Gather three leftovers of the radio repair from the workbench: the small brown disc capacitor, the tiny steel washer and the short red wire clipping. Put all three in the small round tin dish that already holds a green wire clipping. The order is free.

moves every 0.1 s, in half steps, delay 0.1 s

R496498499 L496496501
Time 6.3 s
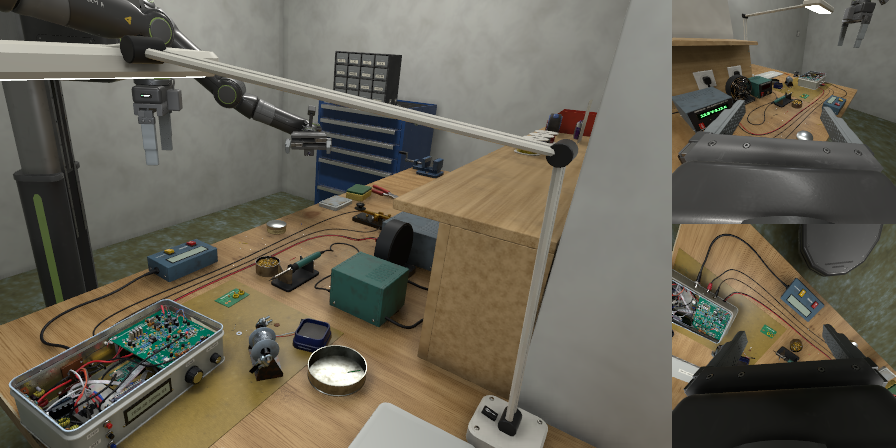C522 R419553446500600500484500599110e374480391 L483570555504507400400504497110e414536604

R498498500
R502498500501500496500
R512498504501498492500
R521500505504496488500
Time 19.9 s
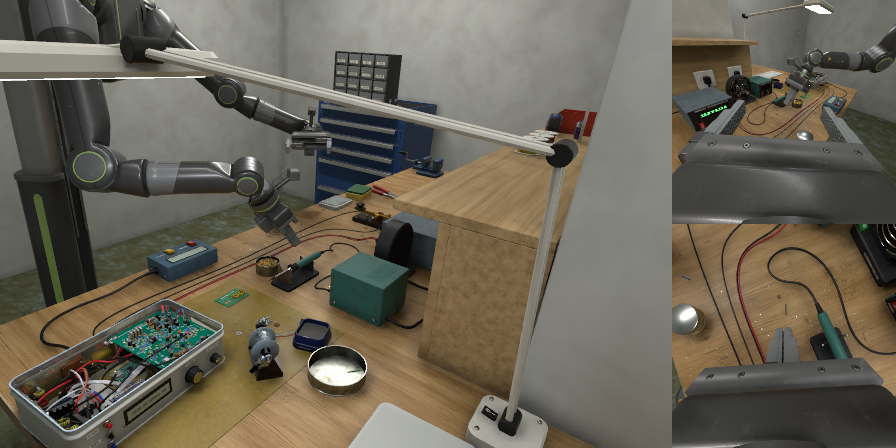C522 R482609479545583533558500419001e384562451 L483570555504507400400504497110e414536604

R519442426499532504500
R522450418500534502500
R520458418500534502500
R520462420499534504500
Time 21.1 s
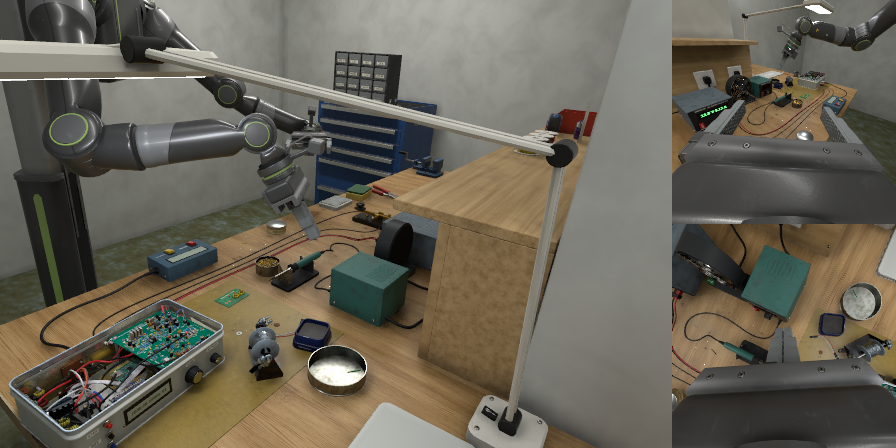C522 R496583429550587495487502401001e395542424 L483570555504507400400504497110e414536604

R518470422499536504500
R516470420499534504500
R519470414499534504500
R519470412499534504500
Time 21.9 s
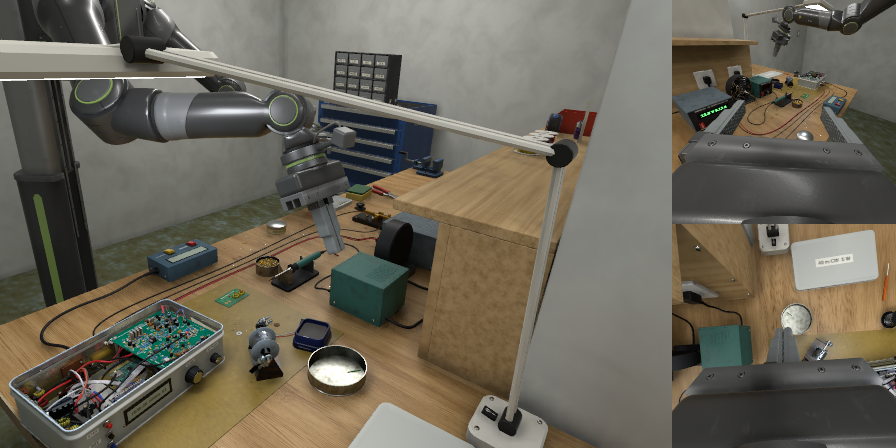C522 R505572391537589473440500420001e412526420 L483570555504507400400504497110e414536604

R508494459498502500500
R504500474
R500500490
hold
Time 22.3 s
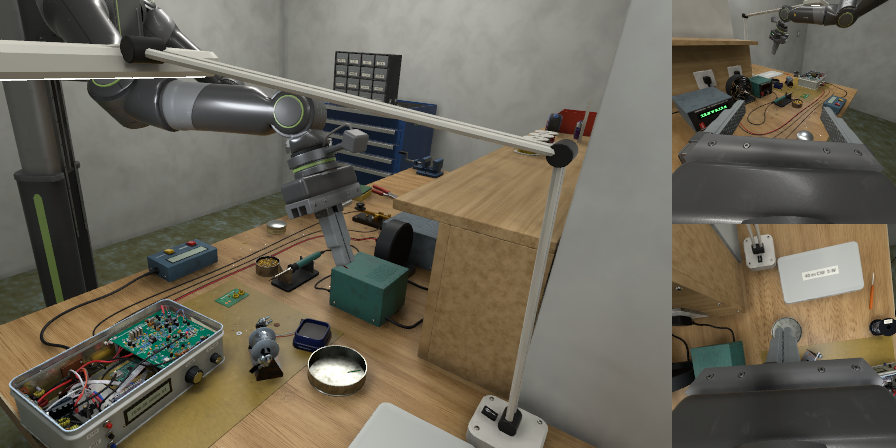C522 R508571380536589472438500422001e418520421 L483570555504507400400504497110e414536604

hold
R495498503
hold
R495498503
R493498505
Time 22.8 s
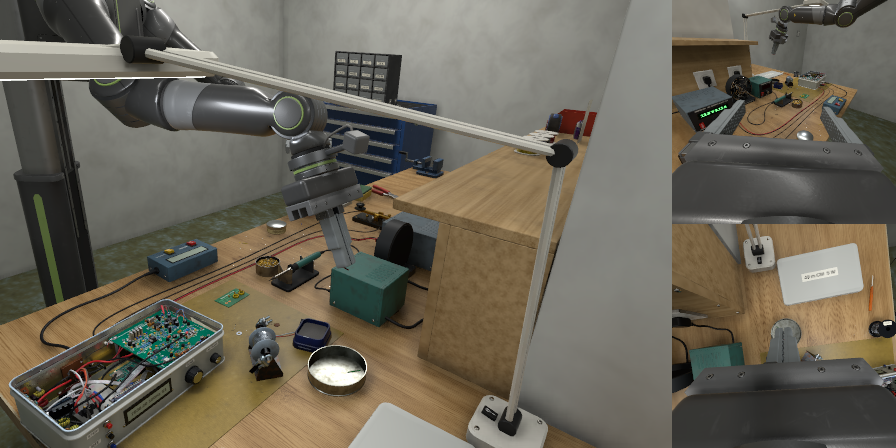C522 R508571380536589472438500422001e419520421 L483570555504507400400504497110e414536604

hold
R495496503
hold
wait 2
R496498501
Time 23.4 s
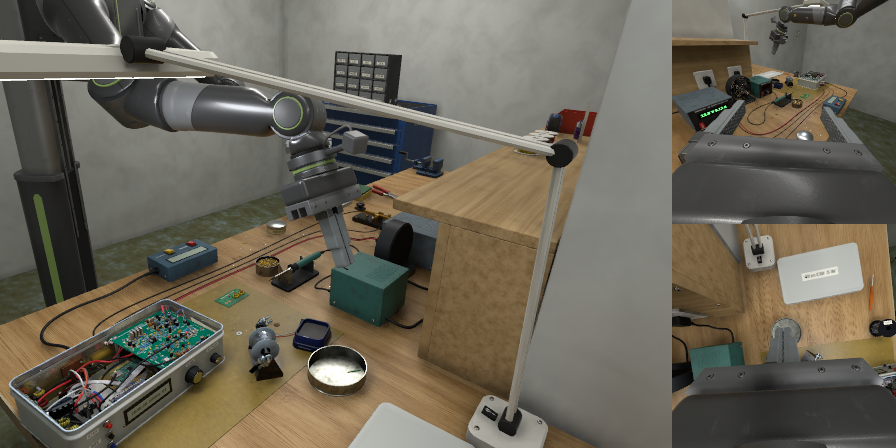C522 R508572380536589472438500422001e418520421 L483570555504507400400504497110e414536604

R496502501 Le502504500
R495506503 Le496516501
R495512503e511514508 Le494524501
R496516501e511516508 L494494501e494526501
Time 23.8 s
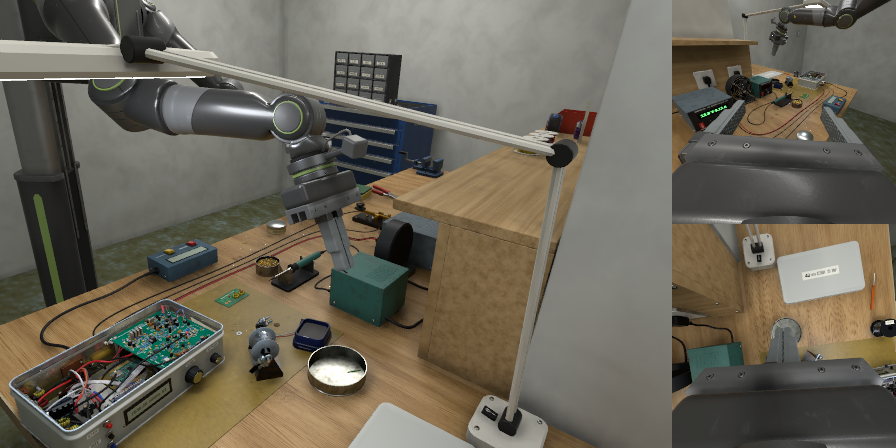C522 R508573381536589472438500422001e418522421 L483570555504507400400504497110e412539604

R498520502e511522508 Le494530501
R497524504e511526508 Le496534501
R495530503e509530507 Le496538501
R496532501e509534505 Le498538502
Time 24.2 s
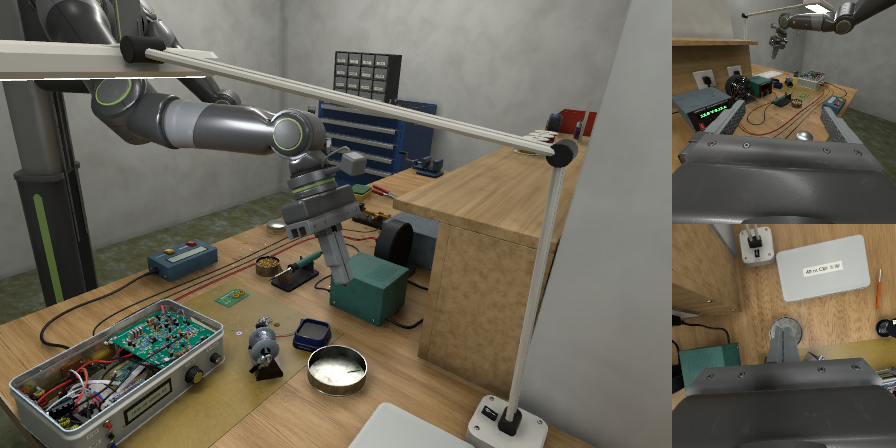C522 R508579381536589472438500422001e418527421 L483570555504507400400504497110e409547605

R496534501e509536505 Le500540502
R496534501e509536507 Le502538502
R496536501e509536507 Le502536502
R495538503e511538508 Le504534503
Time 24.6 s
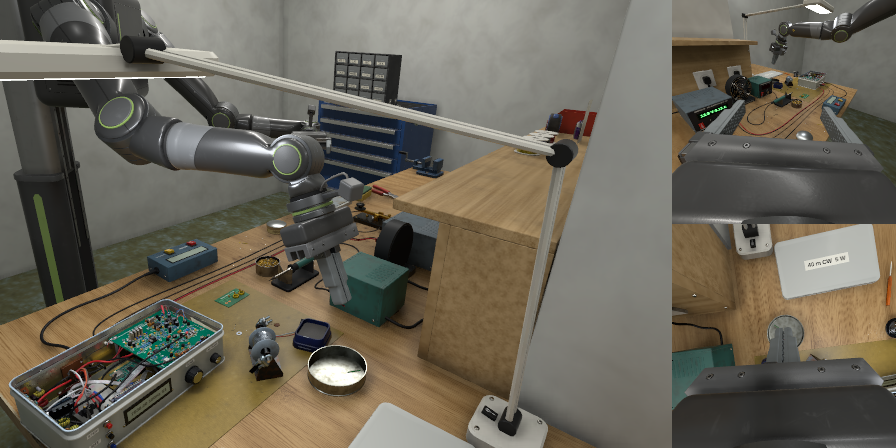C522 R508588380536589472438500422001e418535421 L483570555504508400400504497110e407558605

R497540504e511538510 Le506534503
R498540502e511538508 Le506534503
R498538502e509538507 Le508534503
R495536503e509538505 Le508532503
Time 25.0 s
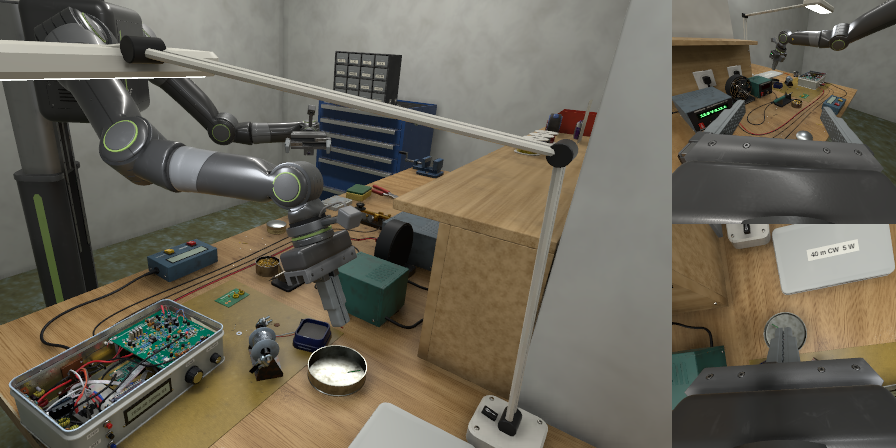C522 R508598380536589472438500422001e419544421 L483570555504508400400504497110e407567606

R495532503e507536505 Le510530503
R496530501e507536505 Le510530503
R496528501e508534503 Le510528503
R498524502e509528505 Le510522501
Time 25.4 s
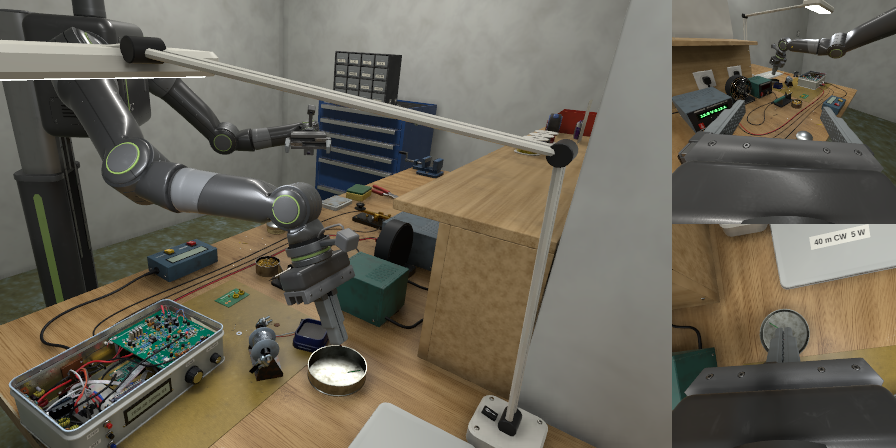C522 R508606380536589472438500422001e418553421 L483570555504507400400504497110e407575607

R498520502e509522507 L498498502e510516501
R496516501e509516507 Le508510501
R495510503e507512507
R495506503e509508507 L498500502
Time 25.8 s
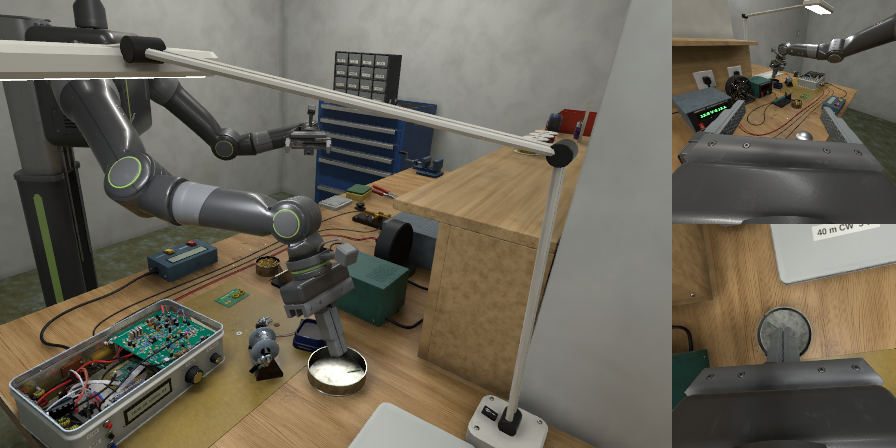C522 R508611380536589472438500422001e418559421 L483569555504507400400504497110e408580607

hold
hold
hold
R501504506
R506510511 L496500501
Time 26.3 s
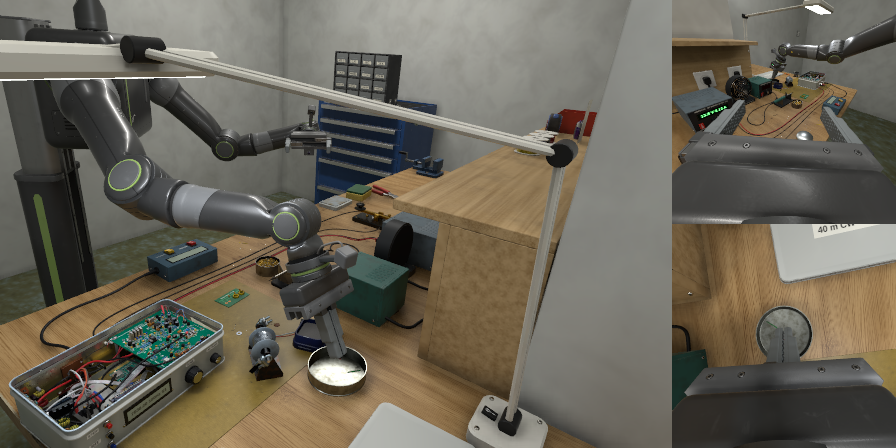C522 R508611381536589472438500422001e418560421 L483570555504507400400504497110e409581608

R510516514
R508520511
R503520509
R499516504
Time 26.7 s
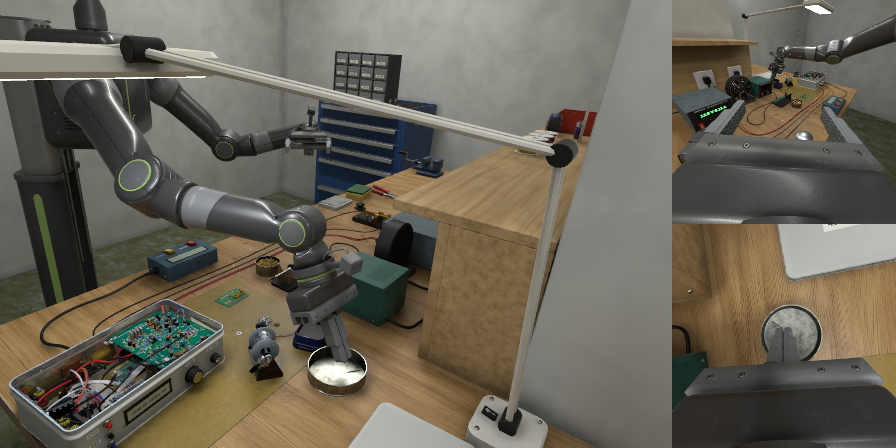C522 R510616383536589472438500422001e422560424 L483570555504507400400504497110e409581607

R497512504
R497508504500500500511
hold
hold
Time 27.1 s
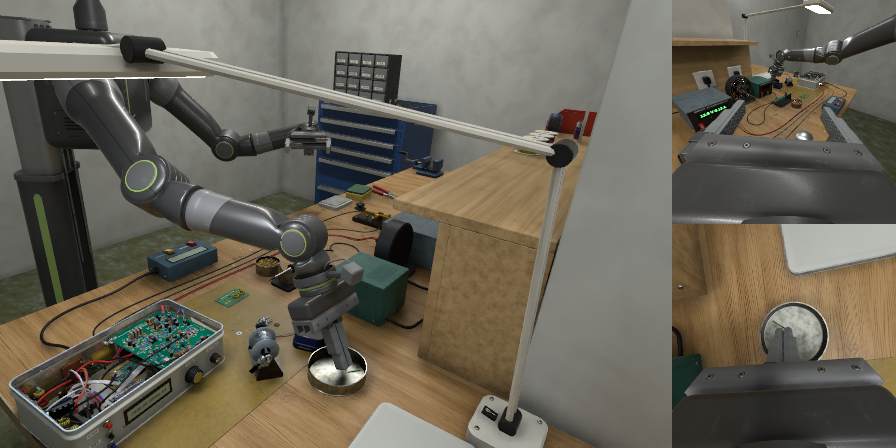C522 R511619383536589472438500422001e423561426 L483570555504507400400504497110e408581607

hold
hold
hold
hold
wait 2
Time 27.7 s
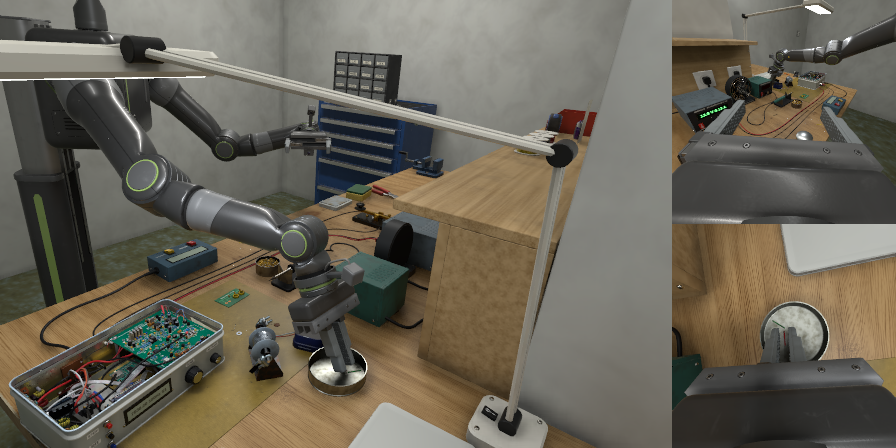C522 R511619383536589472438500422012e423561426 L483570555504507400400504497110e408581607

hold
R496494501
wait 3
R491474507
R484452514498498498500
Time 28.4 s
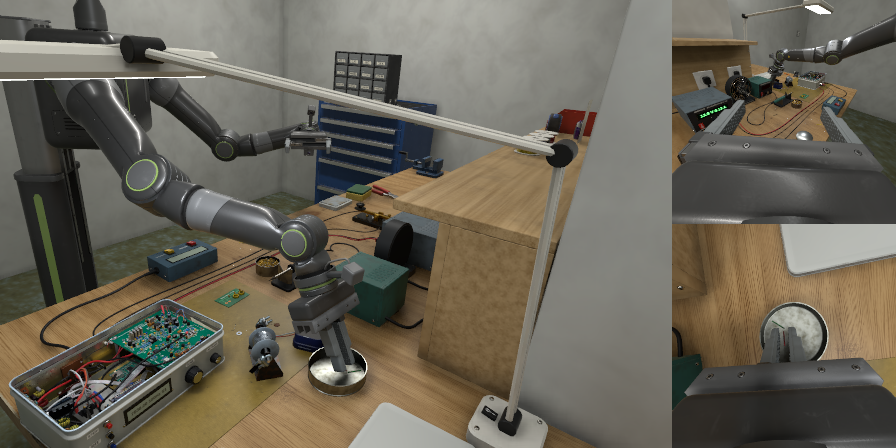C522 R511619383536589472438500422012e423560426 L483570555504507400400504497110e408581607

R468444525498494498500
R454446540499492496508
R442446550497490495500
R434448559497486495500
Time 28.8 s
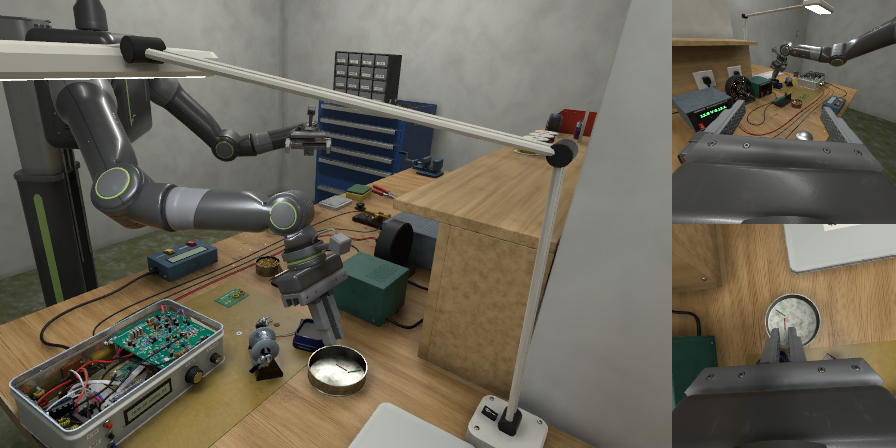C522 R505608388538588472440500420012e411564418 L483570555503507400400504497110e408581607

R430454564497486493500
R425464568497486493500
R430490564499484496500
R437524555499486496500 L498498502
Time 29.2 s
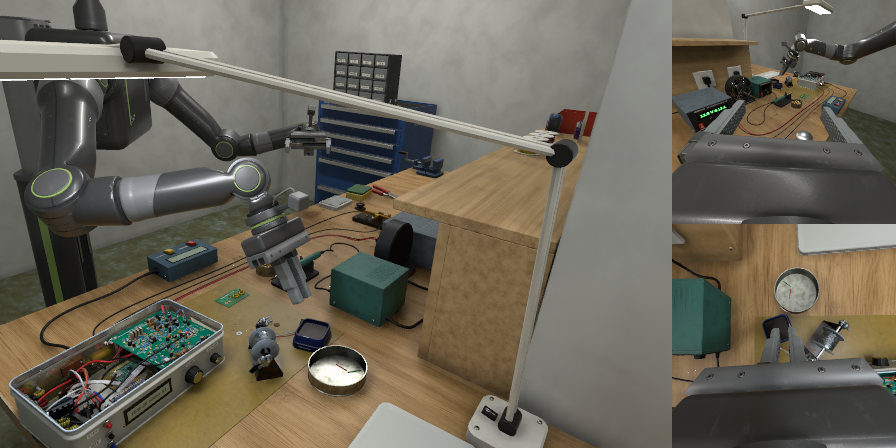C522 R488598403546585474451500413020e389562405 L482570555503507400400504497110e409581607

R456550540499490496500
R479564521499492496500
R493558509498494498500
R495546503
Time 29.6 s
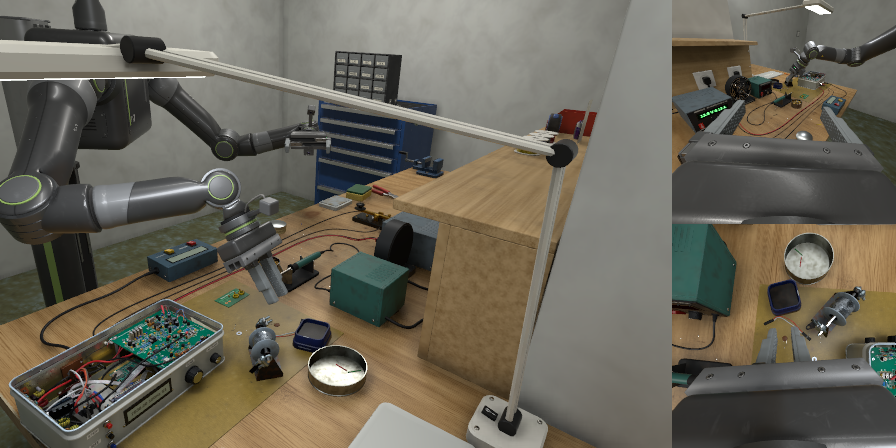C522 R480608410550583476457500410020e381567406 L483570555504507400400504497110e409581607

R498526502
hold
hold
hold
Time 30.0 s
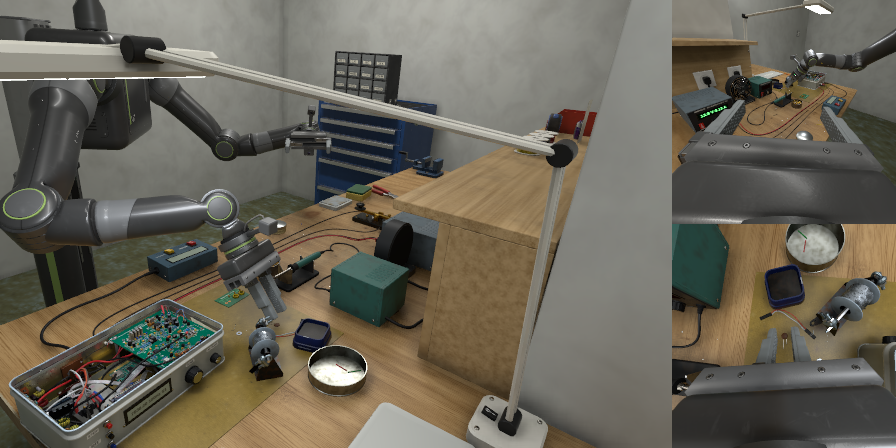C522 R480615411550583476458500409020e380572409 L483570555504507400400504497110e409581607

R498498502
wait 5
R500498500
hold
hold
hold
R500504500
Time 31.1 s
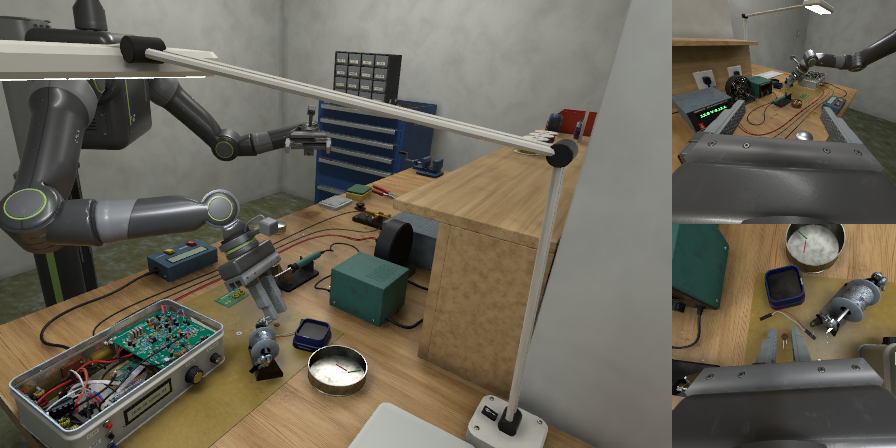C522 R480615410550583476458500409020e380572409 L483570555504507400400504497110e409581607

R504510499502498498500
R504514499
R502514498500500500500
R500510500
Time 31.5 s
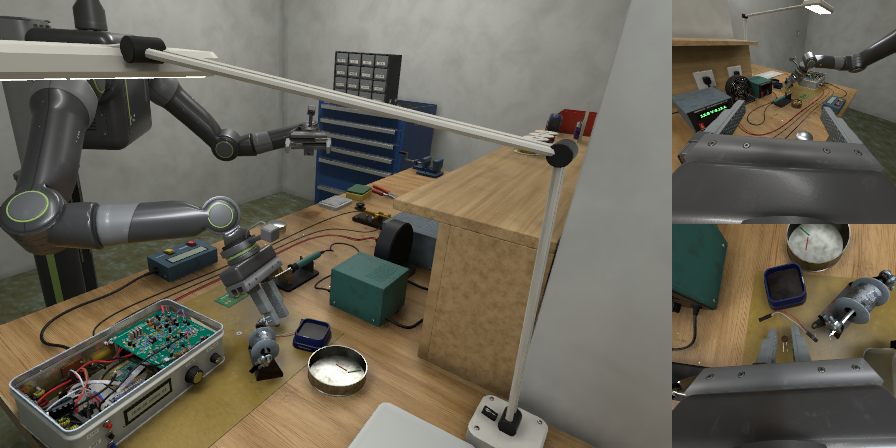C522 R481618410551583478458501409020e380573410 L483570555504507400400504497110e409581607

R498506502
hold
hold
R498498502
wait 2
R498498502500500500488
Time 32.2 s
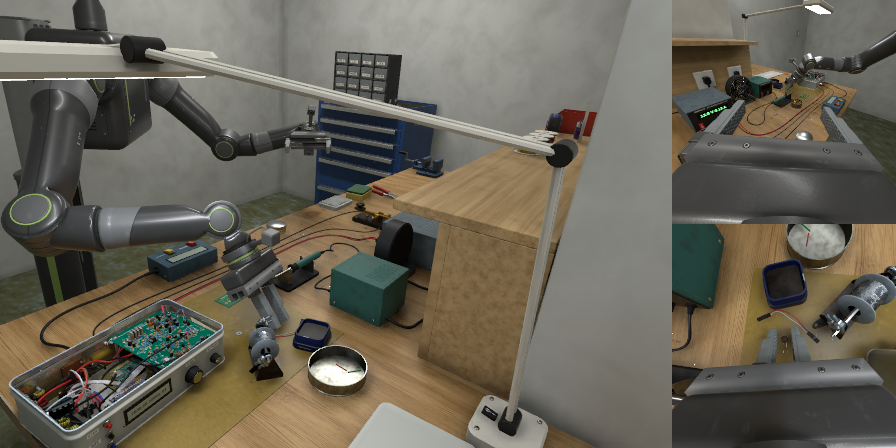C522 R481620410551583477458500409020e381575411 L483570555504507400400504497110e409581607

hold
hold
hold
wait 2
R498496502
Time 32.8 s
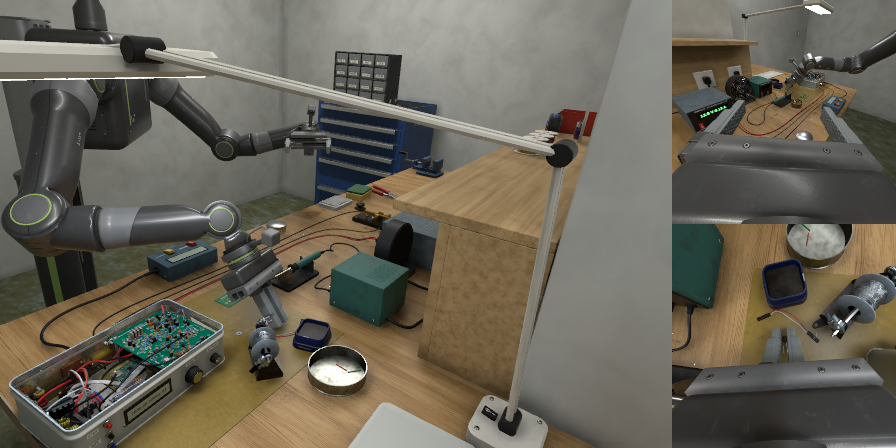C522 R481620410551583477458500409009e381575411 L483570555504507400400504497110e409581607

R498492500
R498482500
R498474502
R498474502
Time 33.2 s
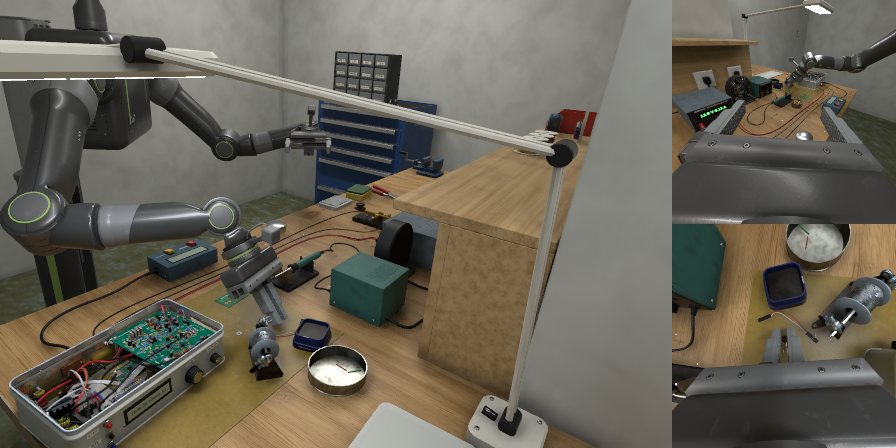C522 R481618410551583477458501409009e381574410 L483570555504507400400504497110e409581607

R498478500
R498484502
hold
hold
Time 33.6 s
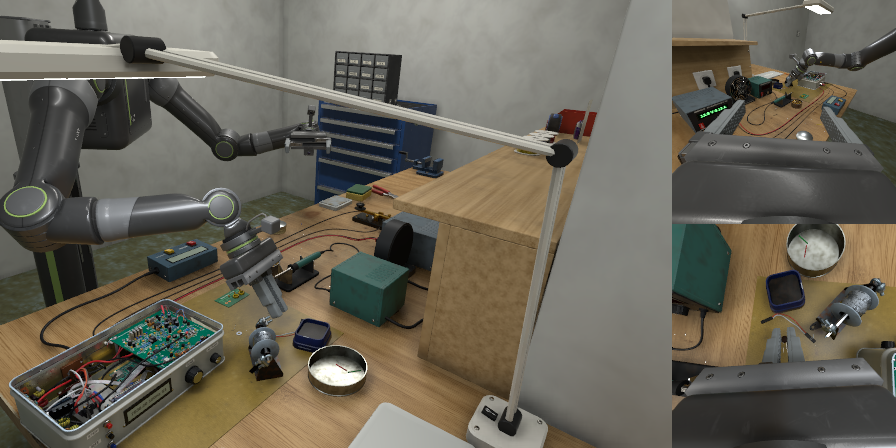C522 R481614410551583477458501409009e381571408 L483570555504507400400504497110e409581607

hold
R500472498
R505448495
R522444475501502504500
R539452453503502507500
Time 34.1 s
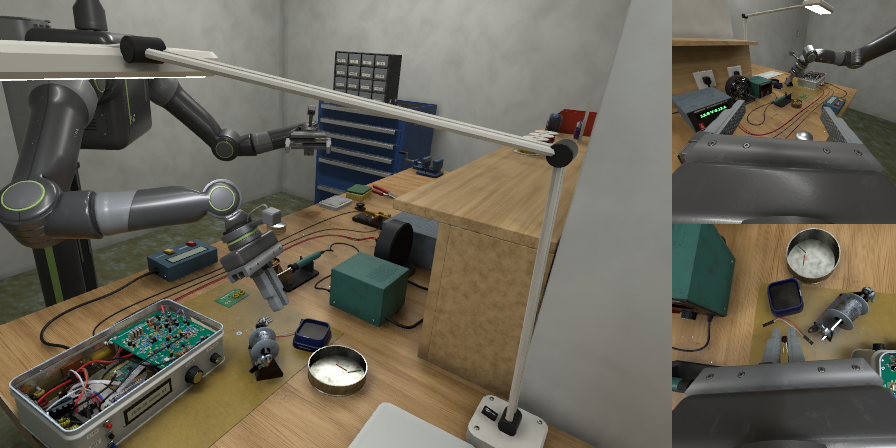C522 R482608409551583477458501409009e382567406 L483570555504507400400504497110e409581607

R556476436503502509500
R564500427503504509500
R563516429503504507500
R559520434503502507500
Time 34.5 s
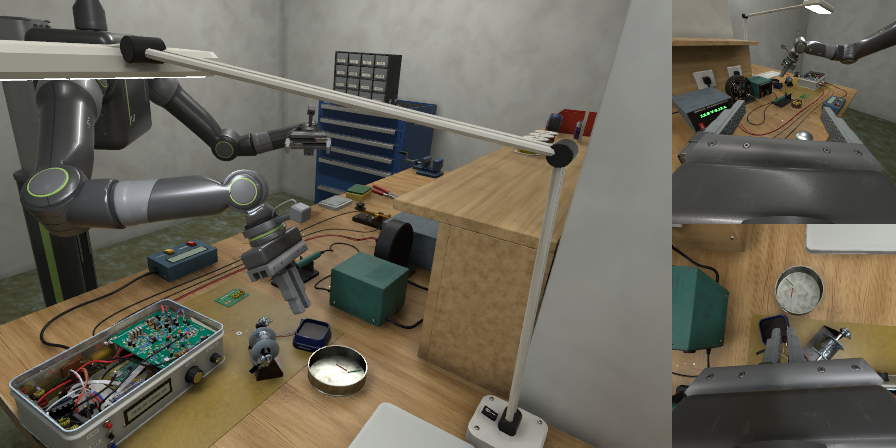C522 R496604394544587479456500410009e400563410 L483570555504507400400504497110e409581607

R549520443501502504500
R537520455499502504500
R523520471
R512518486
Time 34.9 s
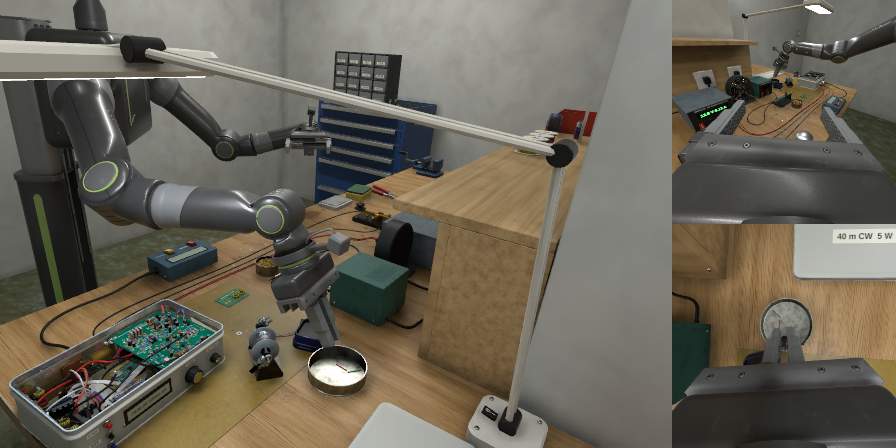C522 R506608382541589480455500411009e413560416 L483570555504507400400504497110e409581608

R505510495
hold
hold
R496498501
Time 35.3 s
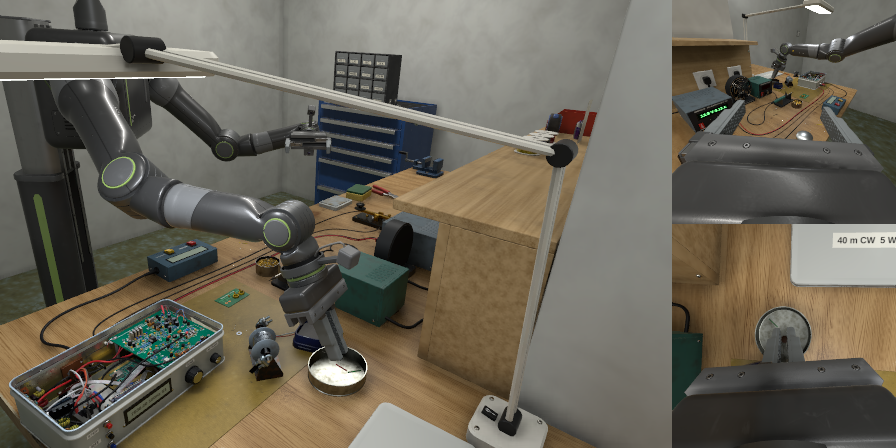C522 R508611380540589479455500411009e417559419 L483570555504507400400504497110e408581608

hold
R499502496
R500508490
R500516488
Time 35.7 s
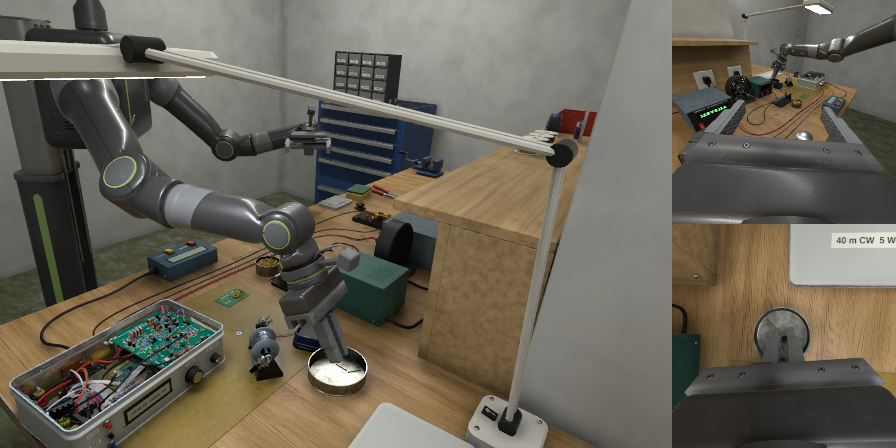C522 R508612379541589479455500411009e418559419 L483570555504507400400504497110e409581608

R498522490
R497520493
R496518497
R498512502
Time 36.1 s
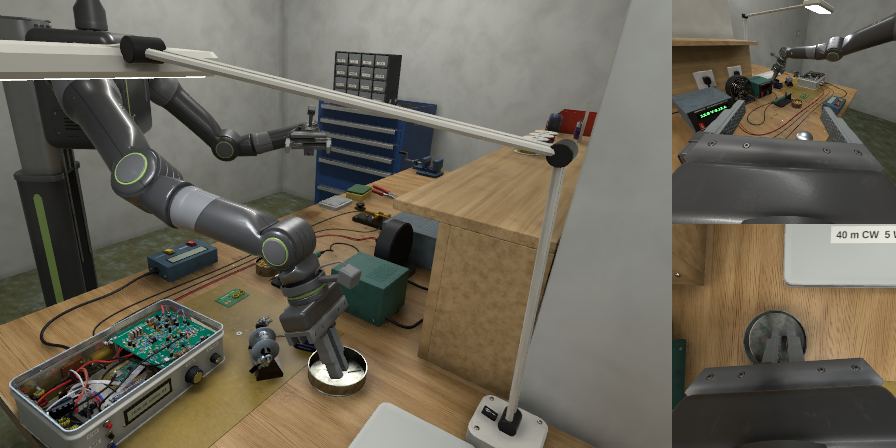C522 R509617376541589479455500411009e421557422 L483570555504507400400504497110e409581608

R495506503500500500507
R495500503
hold
hold
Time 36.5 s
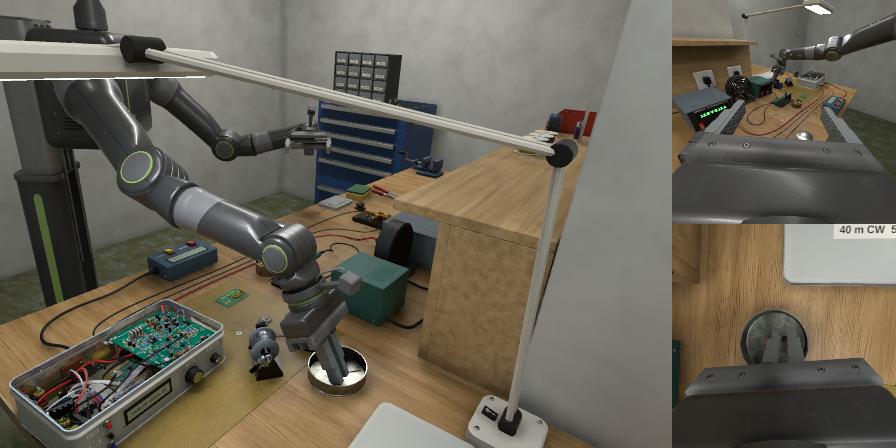C522 R509619376541589479455500411011e423557423 L483570555504507400400504497110e409581608

hold
hold
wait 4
R491494503
hold
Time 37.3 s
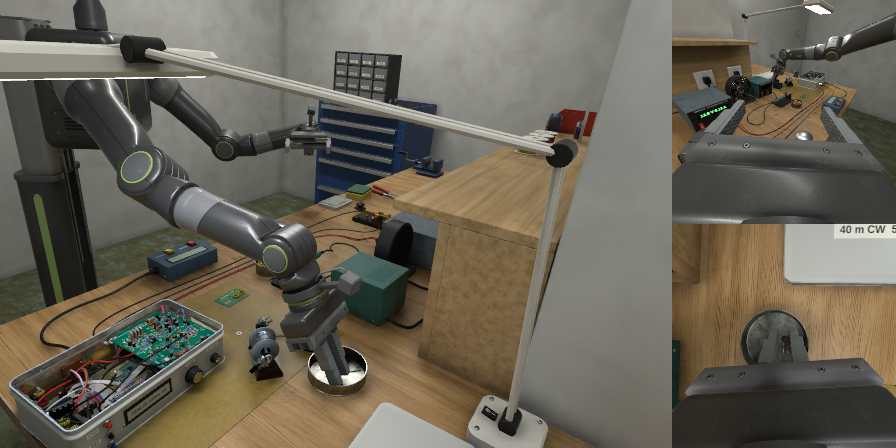C522 R509619376540589479455500411016e422557423 L483570555504507400400504497110e409581608

hold
hold
R485476508500498500500
R469456516500494500500
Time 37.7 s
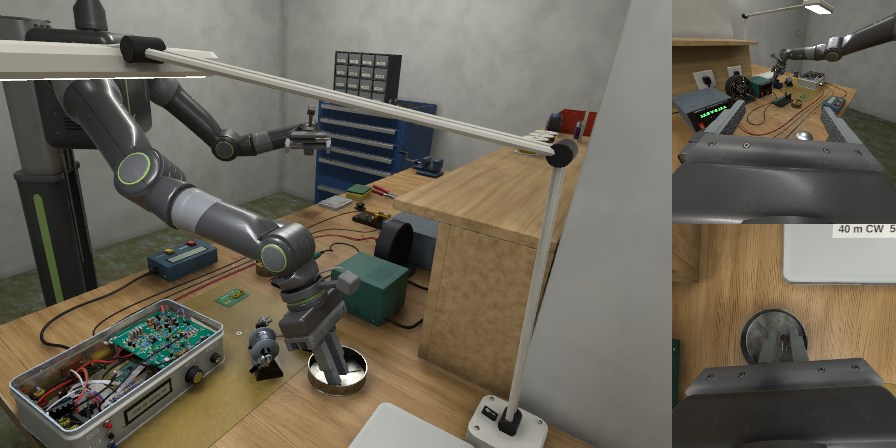C522 R508619376540589479455500411016e422557423 L483570555504507400400504497110e409581608

R455444519499484506500
R446438524498474512493
R447438526498468514500
R449444527498466516500
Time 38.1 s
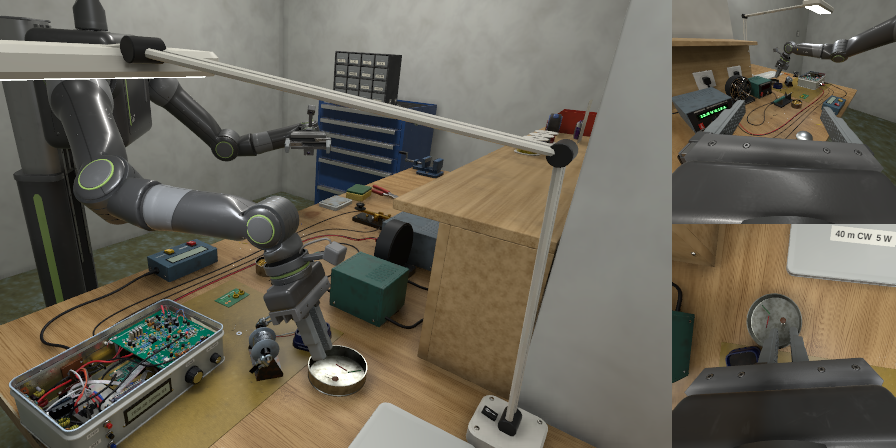C522 R500608380539591483465497406016e409559413 L482570555503507400400504497110e409581608

R452446525498466516500
R452448523498466514500
R452450521498466514500
R452452521496466516500
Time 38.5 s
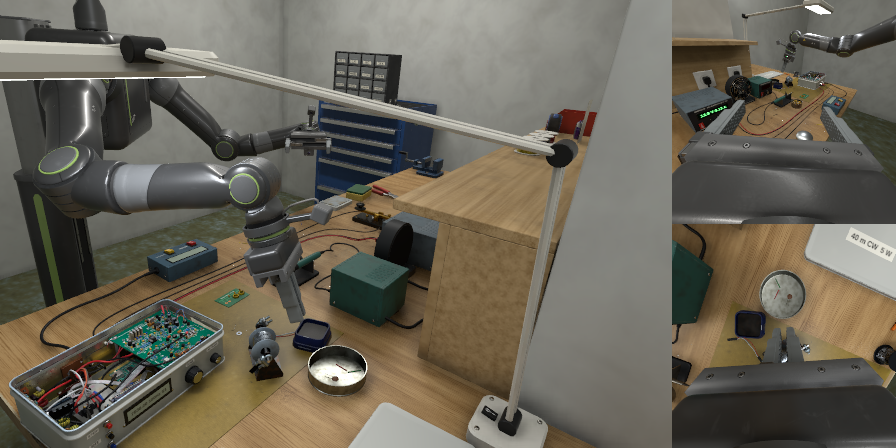C522 R490597385532594490491492401007e400553405 L483570555504507400400504497110e409581608

R454454523496466516500
R454456523498466516500
R452458523498466514500
R448462522498468514500
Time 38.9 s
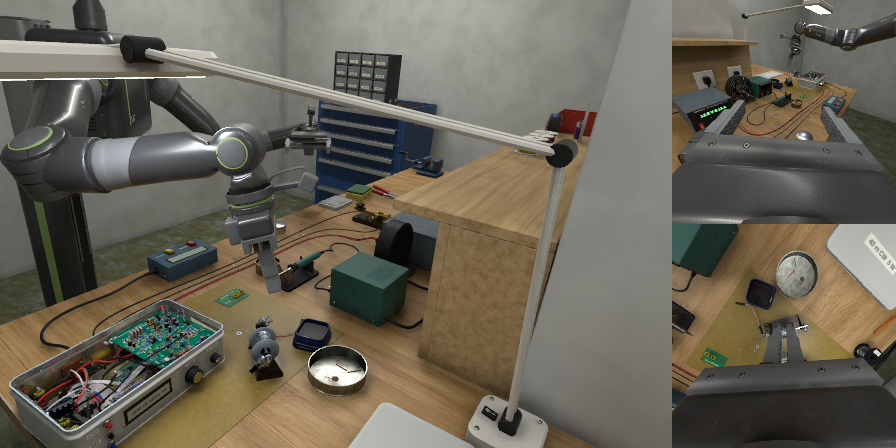C522 R480587390523597494518490402007e395545400 L483570555504507400400504497110e409581608

R444470524498468516500
R444482526498466516500
R448508524498466514500
R452534521496468514500
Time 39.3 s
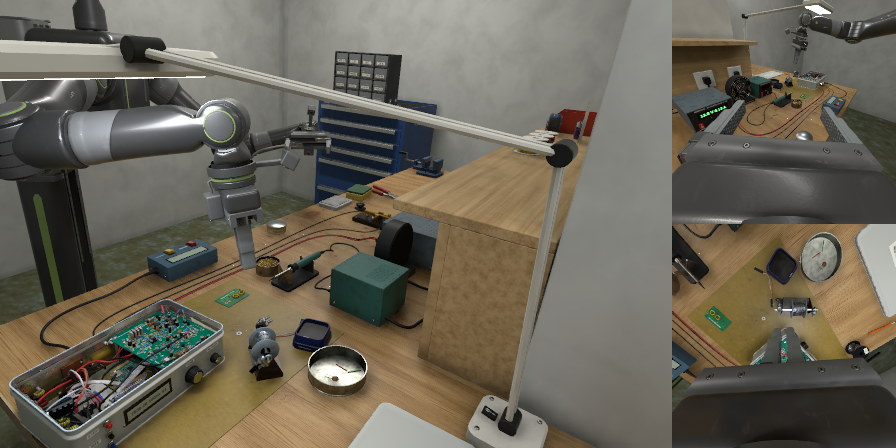C522 R469581395513599496543491410007e388536395 L483570555504507400400504497110e409581608

R465554517496468514500
R478566513498466514500
R485574508498468516500
R489576506496470514500
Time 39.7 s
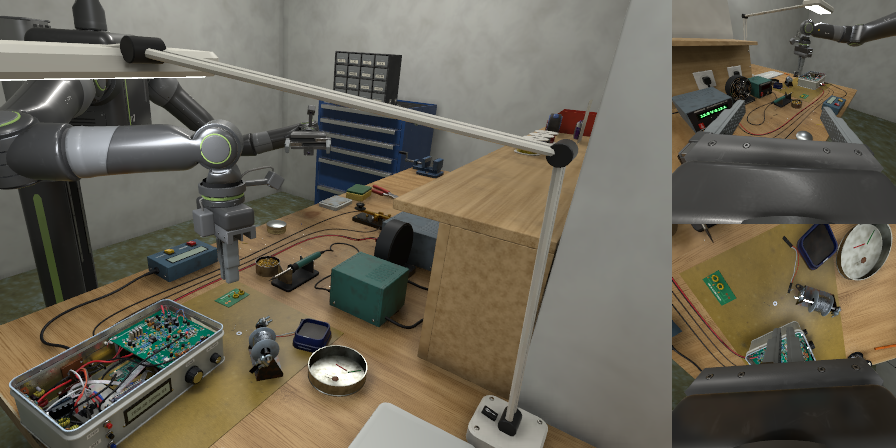C522 R461593399504600496566495425007e386542396 L483570555504507400400504497110e409581608

R493574507497474510500
R493568503497482508500
R496556501499490504500
R498544502
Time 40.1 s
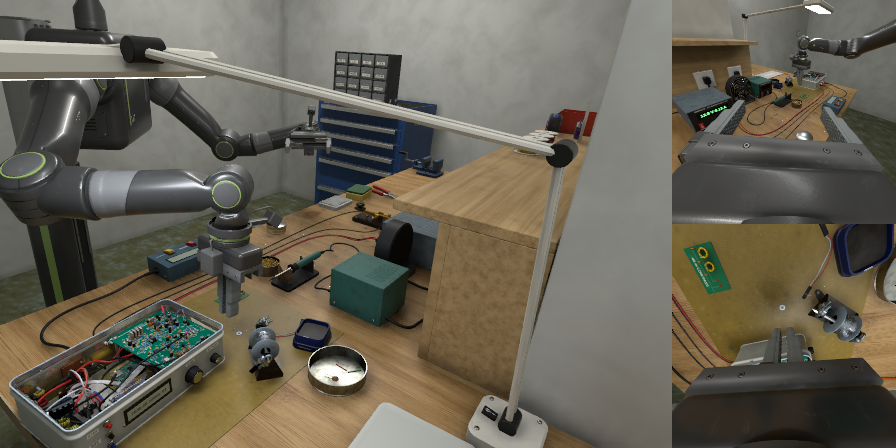C522 R460611400495600494580500439007e389560403 L483570555504507400400504497110e409581608

R498524502
R498506502498502500500
hold
hold
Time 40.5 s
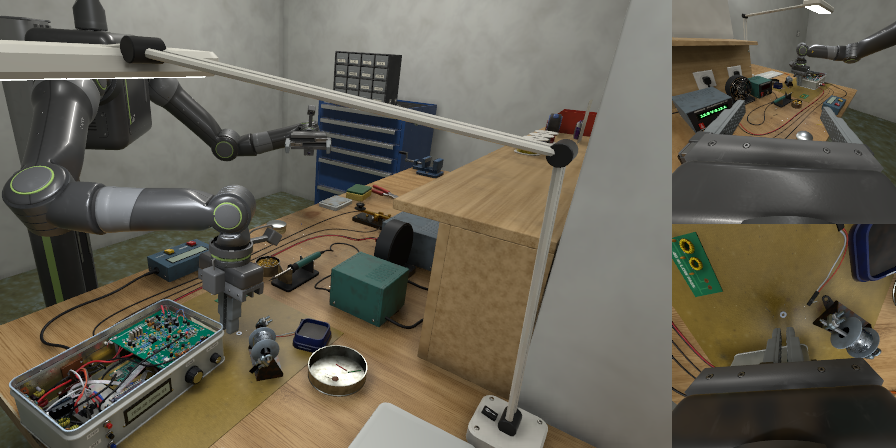C522 R460616400495600494580500440007e389562405 L483570555504507400400504497110e409581608

hold
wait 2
R500498500
hold
hold
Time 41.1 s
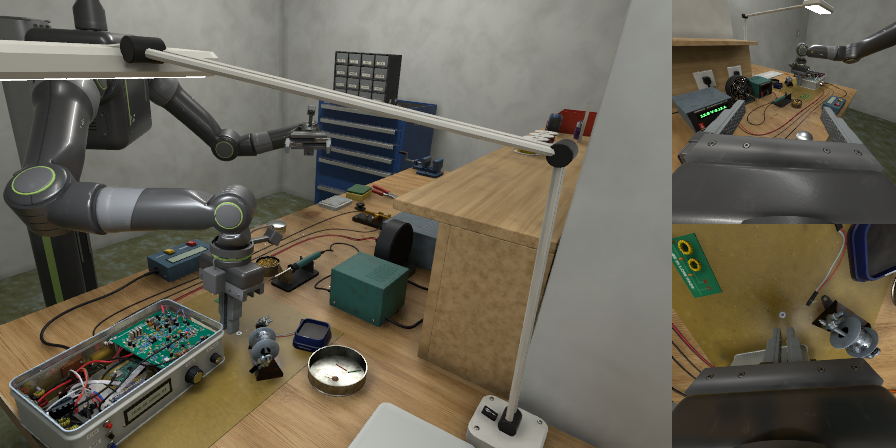C522 R460616399495600493580500440007e389562405 L483570555504507400400504497110e409581608

R498498500
hold
R498498502
R497502504
R499504504
R499506504
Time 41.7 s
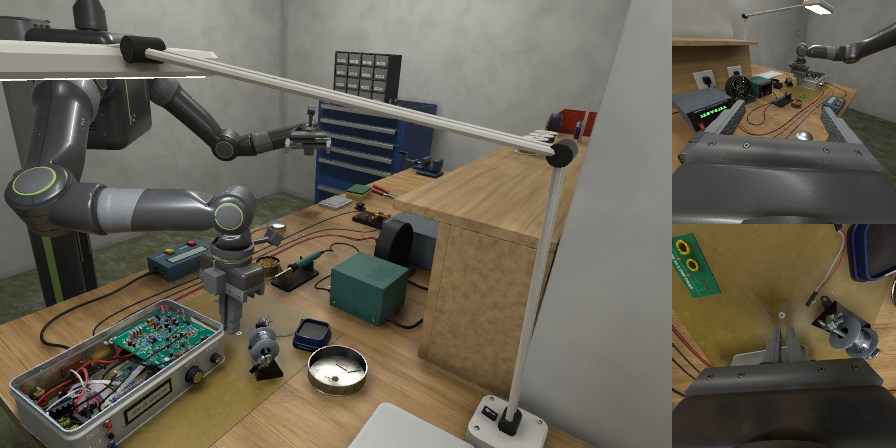C522 R460617399495600493580500440007e389562405 L483570555504507400400504497110e409581608

R499506504
R500506502
R498506502
R498508502500500502500
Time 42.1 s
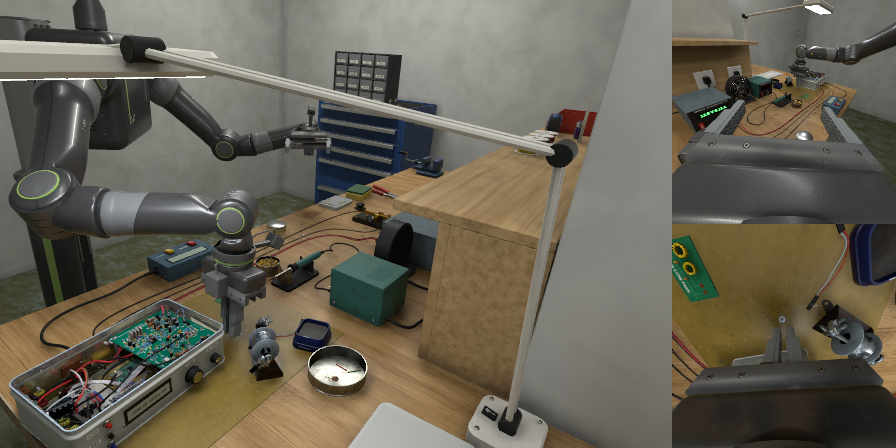C522 R461618400495600493580500440007e390564406 L483570555504507400400504497110e409581608

R498508502
R498504502
R498502502
R498502502
